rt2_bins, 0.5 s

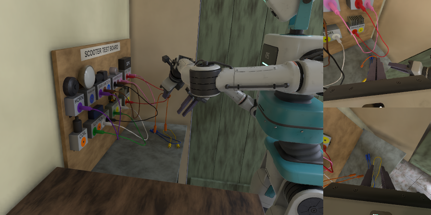R 459 -342 863, 55 1 -83, -75 -43 -50, 26. L 533 -206 996, 34 -63 -70, -52 -74 42, 2. Base. Camera 372 908 1320, 15 -93 -33, -98 -17 3

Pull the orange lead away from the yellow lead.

0 128 128 128 128 128 128 203 128 128 128 128 128 128 255 128 128 128
